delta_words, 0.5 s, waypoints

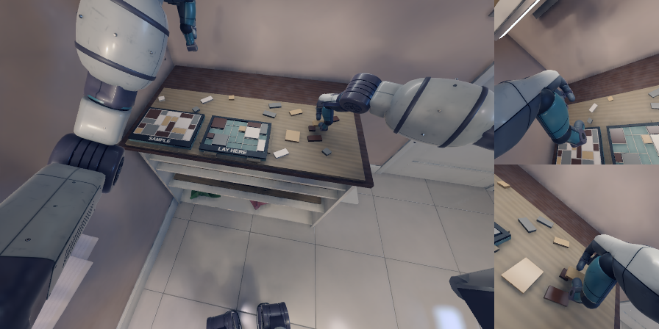R 297 556 569, 1 100 -1, 3 1 100, 10, tips 24 36 133, 26 77 135, 9 54 82. L -161 279 620, 0 100 0, 16 0 -99, 33, tips 23 -22 138, 24 -95 140, 9 -54 93. Base. Camera 615, 0 83 55, 100 0 0

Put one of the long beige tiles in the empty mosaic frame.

R left 118 up 1 near 30 cw 4 close 10t501507497i501493497m500501497 L away 1 open 1t500500500i500500500m500500500
